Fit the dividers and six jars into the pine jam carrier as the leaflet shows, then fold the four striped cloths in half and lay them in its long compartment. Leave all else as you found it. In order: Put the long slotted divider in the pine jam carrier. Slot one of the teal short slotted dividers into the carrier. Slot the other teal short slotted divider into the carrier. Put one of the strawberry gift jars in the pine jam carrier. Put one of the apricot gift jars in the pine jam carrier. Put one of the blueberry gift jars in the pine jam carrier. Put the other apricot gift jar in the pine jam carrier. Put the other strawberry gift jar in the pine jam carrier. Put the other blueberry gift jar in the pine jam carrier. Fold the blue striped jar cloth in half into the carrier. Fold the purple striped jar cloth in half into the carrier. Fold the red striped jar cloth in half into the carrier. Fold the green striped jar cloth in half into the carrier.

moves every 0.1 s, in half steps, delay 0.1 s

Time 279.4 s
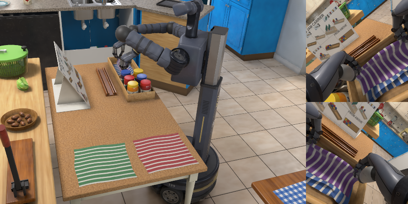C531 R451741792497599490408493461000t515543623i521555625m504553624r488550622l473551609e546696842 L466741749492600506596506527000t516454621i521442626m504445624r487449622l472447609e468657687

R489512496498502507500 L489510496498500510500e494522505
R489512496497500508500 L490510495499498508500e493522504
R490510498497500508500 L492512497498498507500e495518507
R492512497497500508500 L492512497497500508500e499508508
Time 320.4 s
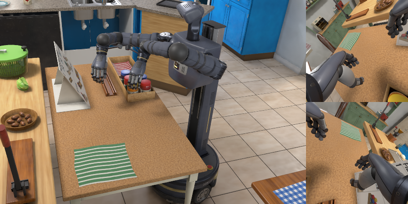C531 R443717657507600499486500401045t515517624i521577625m504577625r487578622l472579609e448694758 L487717647494600502531500595046t515484624i521423625m504422625r487422622l472420609e542648607

L502498499 B500500587
B500500586
B500500585
B500500583
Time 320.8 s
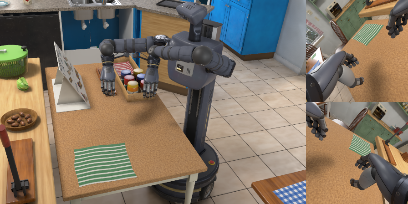C531 R461717624507600500512500401045t515517624i521577625m504577625r487578622l472579609e440694723 L506717626493600500505500600046t515484624i521423625m504422625r487422622l472420609e570648601

B500500581
B500500578
B500500575
L498500501 B500500573
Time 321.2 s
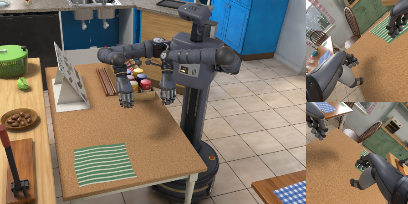C531 R485717599507600502536500407045t515517624i521577625m504577625r487578622l472579609e441693689 L528717611494600498481500598046t515484624i521423625m504422625r487422622l472420609e596648603

B500500570
B500500566
B500500562
B500500558
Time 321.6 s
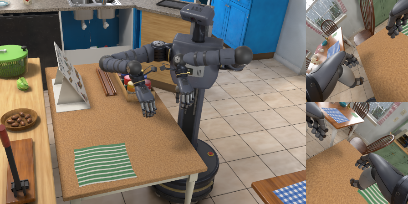C531 R510717582506600504554500416045t515517624i521577625m504577625r487578622l472579609e448693661 L550717603494600497461500592046t515484624i521423625m504422625r487422621l472420609e618648609

B500500553
B500500549
R498500501 B500500544
B500500540
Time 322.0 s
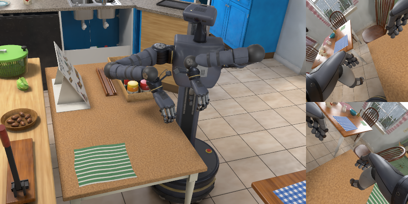C531 R532717572505600504567500426045t515517624i521577625m504577625r487578622l472579609e458693640 L567717600495600496446500584046t515484624i521423625m504422625r487422622l472420609e634648617

L498500501 B500500534
R498498501 B500500529
B500500524
B500500519
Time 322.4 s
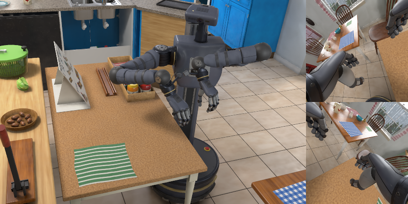C531 R547717569505600505575500434045t515517624i521577625m504577625r487578622l472579609e466694628 L579717599495600495438500578046t515484624i521423625m504422625r487422622l472420609e643648623

B500500513
R498500501 B500500507
L497500500 B503500502
B513500500
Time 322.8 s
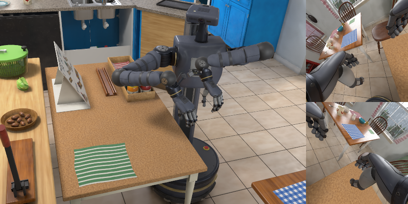C531 R552717567505600505578500437045t515517624i521577625m504577625r487578622l472579609e469693624 L584717599495600495434500575046t515484624i521423625m504422625r487422622l472420609e647648626

B528500499
B542500500
B551500500
B555500500
